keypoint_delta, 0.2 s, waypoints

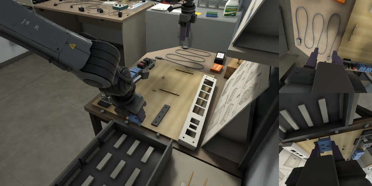R -24 451 442, 21 92 32, -84 0 54, 39. L 228 388 954, 0 100 0, -51 0 -86, 47. Base. Camera 531, -2 63 78, 100 3 0

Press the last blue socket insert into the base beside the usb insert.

R496480507471501516538501475 L500500500 B500500500
